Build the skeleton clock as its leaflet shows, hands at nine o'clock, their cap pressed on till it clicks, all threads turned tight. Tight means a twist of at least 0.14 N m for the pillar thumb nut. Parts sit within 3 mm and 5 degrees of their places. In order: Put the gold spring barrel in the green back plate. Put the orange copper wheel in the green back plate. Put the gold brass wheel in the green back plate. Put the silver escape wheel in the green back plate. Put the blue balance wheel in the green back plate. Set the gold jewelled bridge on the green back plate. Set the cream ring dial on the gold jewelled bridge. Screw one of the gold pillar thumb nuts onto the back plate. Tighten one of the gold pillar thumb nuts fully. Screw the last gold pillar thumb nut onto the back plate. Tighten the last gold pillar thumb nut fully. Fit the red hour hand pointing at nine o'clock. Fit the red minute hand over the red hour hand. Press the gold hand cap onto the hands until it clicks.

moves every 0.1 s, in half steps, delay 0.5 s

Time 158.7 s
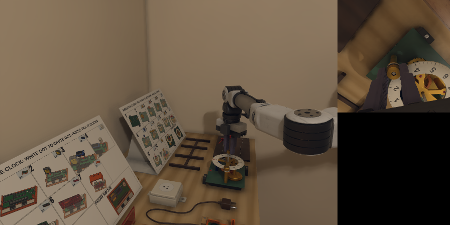C517 R561609463501600500554500416018e579552374

R503500500500608500500
R503500500499608499500
R503500500499608499500e500496500
R501500499500610500500
R501500499500610500500e500492497
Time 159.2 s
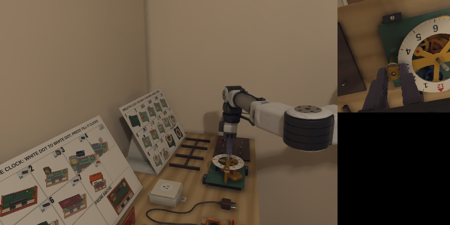C517 R561609463501600500460501409018e579550374

R501500499500608500500
R501500499500608500500
R501500499500608500500e500494497
R501500499500608500500
R501500499500610500500e500496500
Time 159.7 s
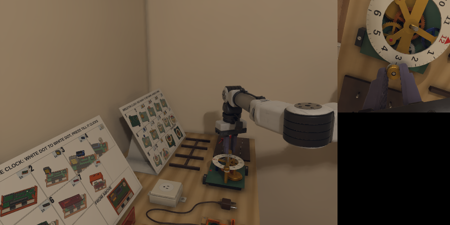C517 R562610463501600500402501483018e578549374

R501500499500610500500
R501500499500610500500e500496500
R501500499500610500500
R500500500500610500490e500492497
R500500500500602500490
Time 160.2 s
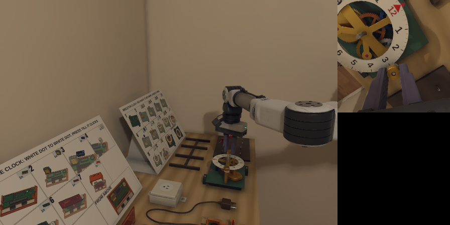C517 R562610463501600501430500572018e578548374

R500500500500566500490
hold
hold
hold
hold
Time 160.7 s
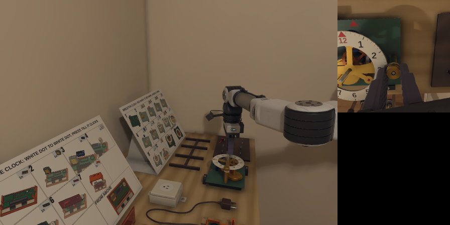C517 R562610463501600500521499598019e578547374

hold
R500500500500530500500
R500500500500554500500e500496500
R500500500500544500500
hold
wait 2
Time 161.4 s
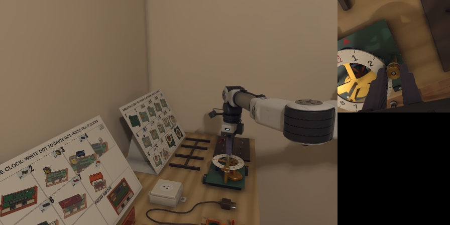C517 R562610463501600500548499588019e578547374

R500500500500500500514
hold
hold
hold
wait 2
R501490504503500500500
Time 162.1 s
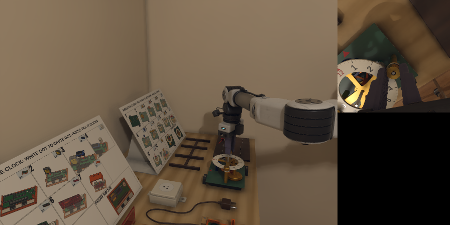C517 R562610462501600500570499572018e578546374

R503470511504502501500
R506462528511508505500
R517474552520518511500e499496507
R523490569527522512500e499508510
R524498576529524514500
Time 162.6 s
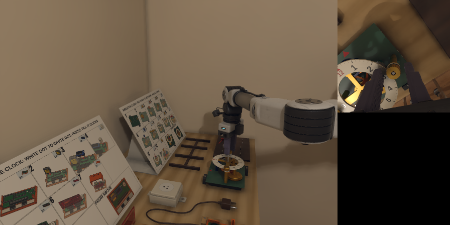C517 R562610463501600500570499572032e578546374

R523500575529524514500
R526500574529524514500
R526498574530524512500
R524498576530522512500e502528513
R526500574529522514500e502524516
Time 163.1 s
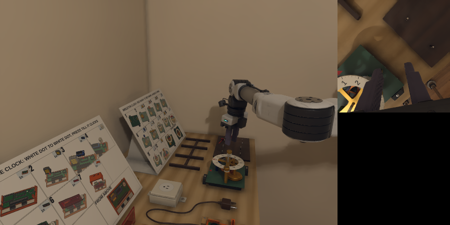C517 R565603474495599516578494562032e578545375

R527500573529524514500
R528498574530524512500
R526496574531524514500
R527498573530524515500
R528498572529524514500
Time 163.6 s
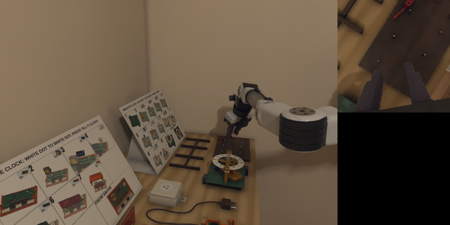C517 R572603494490590542590490542032e578553378

R527508570527522512500
R525528566527520512500e510538524
R521544548521516509500e505516518
R510546524e500500511
R502534507504502501500e497492506
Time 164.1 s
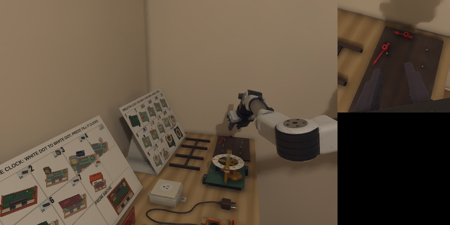C517 R579603513492575566598494519032e579562384

R500516500
R500504500
hold
hold
R499510518500500500496e498486523
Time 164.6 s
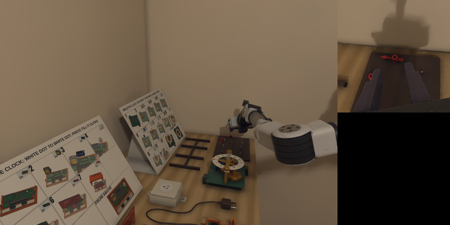C517 R584611526496562579600499505032e581567389

R498520537e495470545
R498526554499502501500e497462564
R497528558e503472569
R498526548e507488556
R498526534e508496541
R498526523e506496531
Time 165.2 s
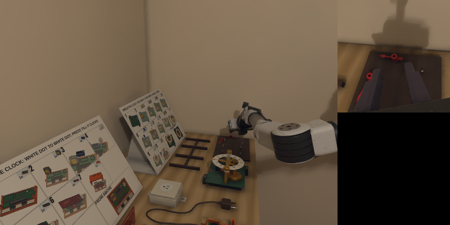C517 R584613527496561579600499505032e580566391

R499524516e505496524
R500516508
hold
hold
hold
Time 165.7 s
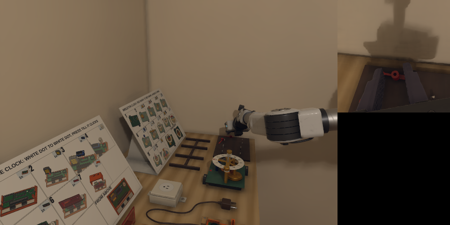C517 R583620539497562579600499504028e581560406

R500500500500500500479
hold
hold
hold
hold
hold
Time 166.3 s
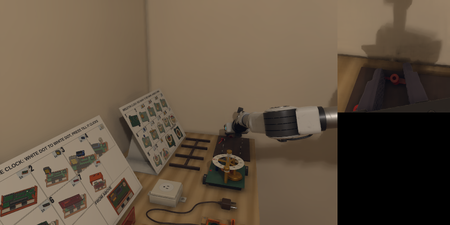C517 R583623542497562579600499505028e582560409

R500490500500500500495
R500470500
R497454492500496500500
R493446479500490500500
R485454461500480500500
R478468442501470499500
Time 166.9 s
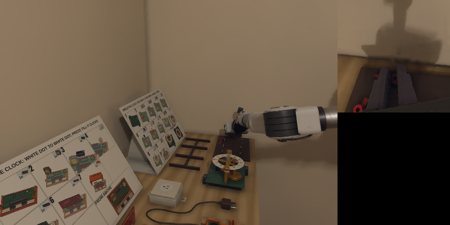C517 R583623542497562579600499505011e582560409

R473478430501464499500
R472480426500462500500
R473480424500460500500
R473482424500460500500
R474484423500460500500
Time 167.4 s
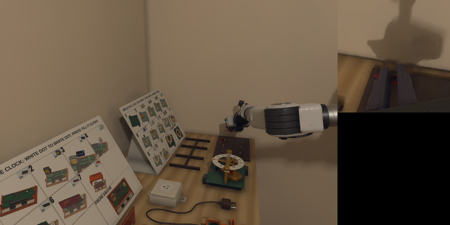C517 R582612537491562578599500512011e580556404

R474484423500462500500
R474482423499462499500
R473482421497460500500
R476484421497460500500
R476484421500462500500
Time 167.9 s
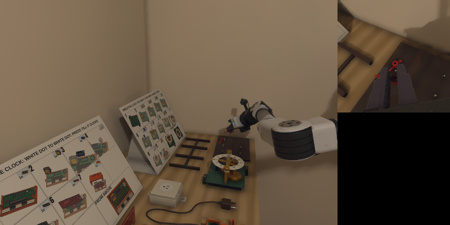C517 R575607518466562571590499544011e580565387

R474484420500462500500
R476484421499460499500
R477484420497460500500
R477484420497460500500
R479484418499462499500
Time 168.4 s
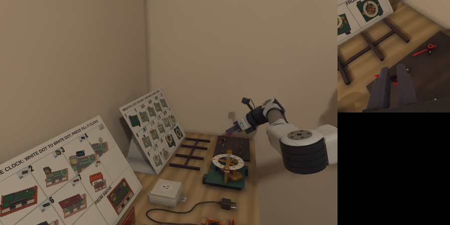C517 R568602497444562554569499572011e581567377

R479484418499462499500
R479484418497460500500
R480484420497460500500
R481490421499462499500
R481502424500462500500
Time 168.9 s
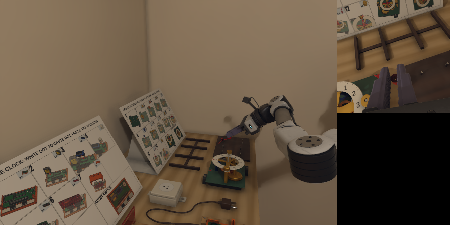C517 R562597476428562532540499592011e582568370

R485516438500470500500
R492532465499484499500
R497530486497494500500
R500516497
R501504501500500500500
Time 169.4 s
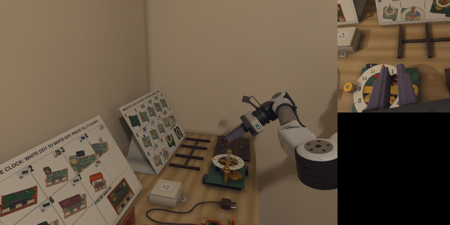C517 R556593455422562505506499600011e584568365

R501502501
hold
hold
R497504500
R497506500
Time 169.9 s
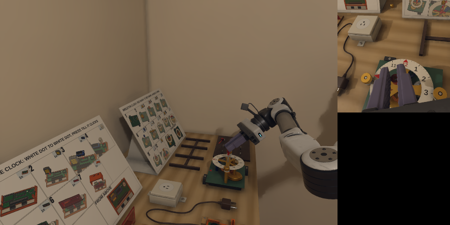C517 R554598447422562493492500600011e586571362

R497508500
R499510501
R500510500
R500510500499502501500
hold
R500502500500500500500
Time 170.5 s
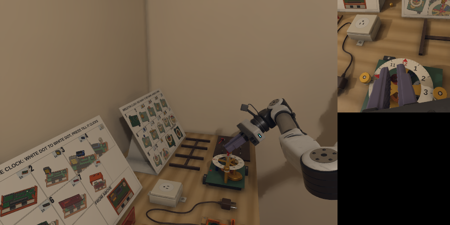C517 R554599447422562494492500600011e586571362

hold
hold
R500512500
R500524500
R500526500
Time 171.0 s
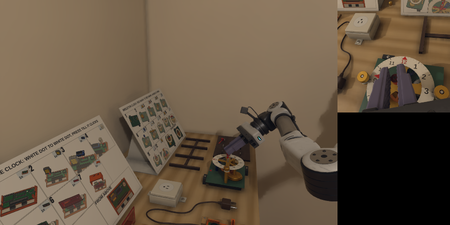C517 R554601447422562494493500600011e586572361

R500520500
R500518500
R500514500
R500508500
hold
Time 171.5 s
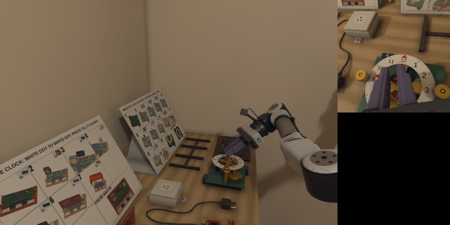C517 R554604447422562494492500600011e586573361

hold
hold
R500500500500500500515
hold
hold
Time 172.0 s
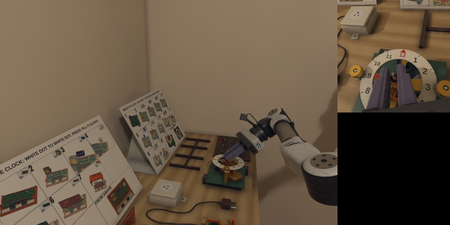C517 R554608447422562494492500600011e587575361

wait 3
R504490501
R514470503
R523458517504494496500
R526458536510484490500
R522474552515478484500e478480578
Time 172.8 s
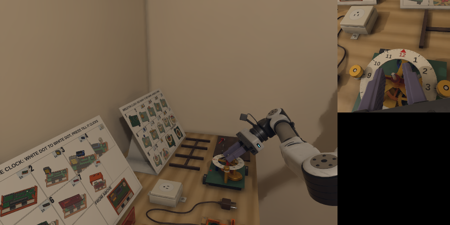C517 R554608447422562494492500600026e587575361

R517492560517474483500e473460580
R511502563518472481500e478460578
R510508565518472478500e487478577
R508510566519472480500e493484571
R508510566518472481500e494478567
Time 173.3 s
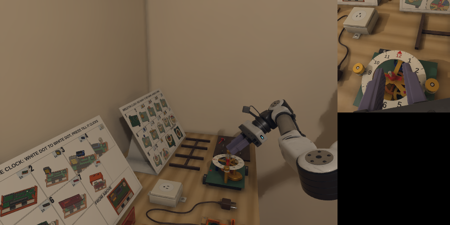C517 R559600452426566491485496599026e584573371

R510510565518472481500e496470562
R510508565519472480500e497464558
R508508566519472480500e498462554
R508508566519472480500e500460552
R510508568518472481500e502460552
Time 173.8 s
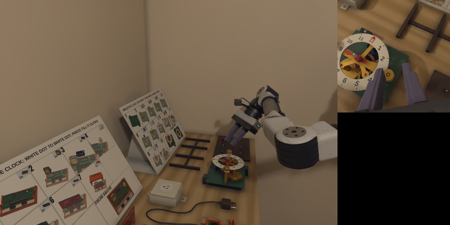C517 R561601467440579486462487591026e581567387

R510508568518474481500e505462549
R510506568519474480500e509480548
R510506568519472480500e514498546
R511508569519472480500
R508508569518472481500
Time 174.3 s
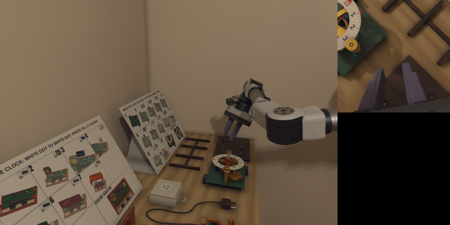C517 R564603484459590486437483575026e580558403

R508506569518472481500
R510508568518472481500
R510508568521472481500
R508506569521472481500
R508504566517474483500
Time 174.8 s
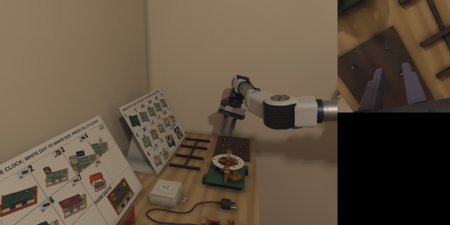C517 R566605502479597493417486554026e583554416

R508504558514478486500
R505504538511484491500
R500502517507492496500
hold
hold
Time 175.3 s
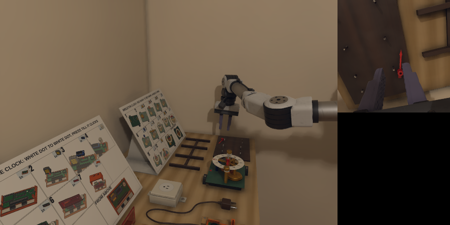C517 R568607520496600506404495528026e589558429

hold
R500518503
R502540507
R502556510500502500500
R503560511
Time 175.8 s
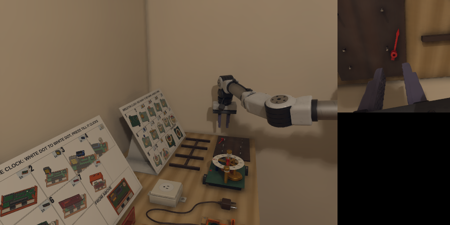C517 R570607529503599514401501516026e593558434

R500554508
R500544506
R499532504
R500526503
R501516501
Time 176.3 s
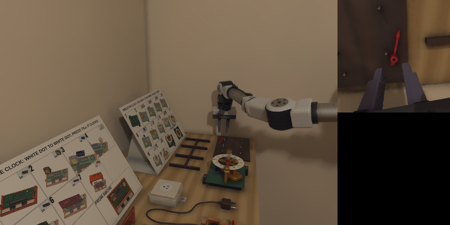C517 R570616530503599514402501517026e594561436

hold
R500500500
hold
R500500500500500500481
hold
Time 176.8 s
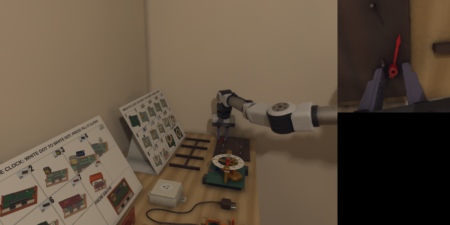C517 R570625532503599514402501517026e597566438

hold
hold
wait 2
R500496500
R500480500500500500495
R499462499
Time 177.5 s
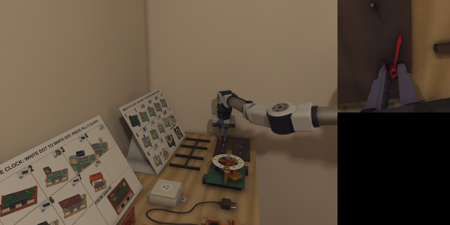C517 R570626532503599514402501517011e597566438

R497450486500506500500
R495450470499514499500e474480469
R490460446499524499500
R487474427499532499500
R487482418500538500500
R487484418500538500500
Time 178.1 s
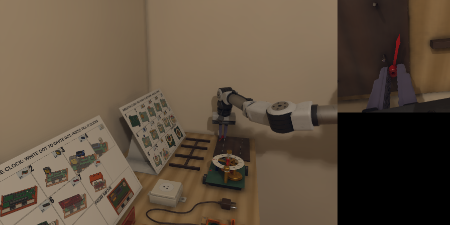C517 R570619531503599514402500519011e595564436

R487484415499538499500
R487484415500538497500e476502427
R487482415500538497500e479498427
R487482415499538499500e483498428
R487484415499538499500
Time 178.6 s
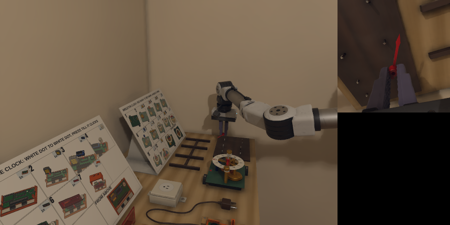C517 R567612515506599513409500542011e588564423

R487484415499538499500
R487482415500538500500
R487482418500538500500e494492434
R486482417499538499500e492468431
R486482417499538499500e494464428
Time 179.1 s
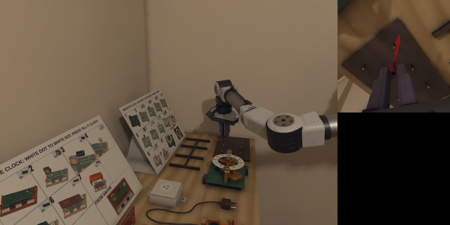C517 R563607491511599510431500573011e581565400

R484480415500538500500e497466431
R487482415500538500500e501466429
R487482415499536499500e504466432
R487486421499534499500e507468438
R490502444499526499500e506472456
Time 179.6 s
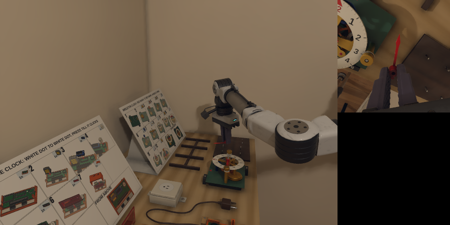C517 R560602469514599506460500592011e579561381

R494518469500514500500e504484476
R498518487500506500500e503498489
Re501502496
hold
hold
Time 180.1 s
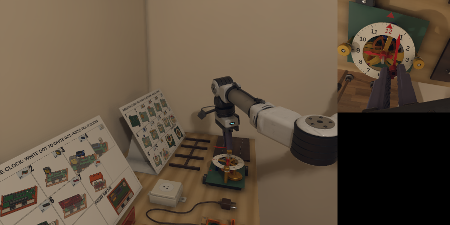C517 R557599450515599502488500599011e580555367

R500500500499500504500
R500502500500502508500
R501504501
R500508500500502503500
R500510500
R500510500
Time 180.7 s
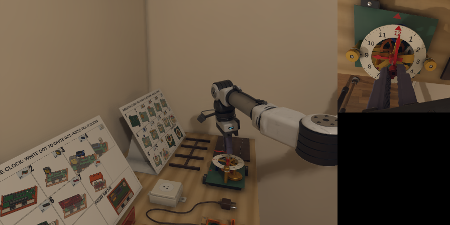C517 R557601447515599501493500600011e581553363

hold
R500504500
hold
hold
R503498500
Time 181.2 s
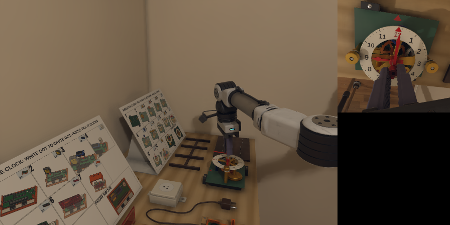C517 R557603447511599500494500600011e581553363

R503492500500500503500
R501494501
R500502500
R500510500
R500510500
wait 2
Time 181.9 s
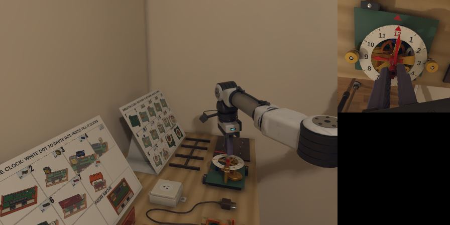C517 R557602447510600501494500600011e581553362

hold
R500508500
R500516500
R500518500
R500514500
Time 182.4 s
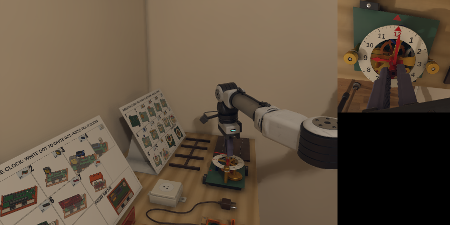C517 R557604447510600501494500600011e581554362

R500508500
R500504500
hold
hold
R500500500500500500515
hold
